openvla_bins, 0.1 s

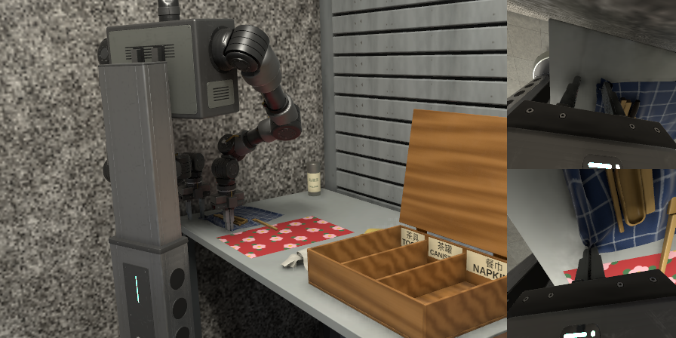R -85 201 2073, 6 98 20, 87 -15 47, 2. L -218 177 2238, 5 98 20, 88 -14 46, 40. Base. Camera 639, -6 -98 -21

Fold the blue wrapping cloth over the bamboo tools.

125 128 127 128 128 128 0 126 129 127 128 128 128 93 128 128 128
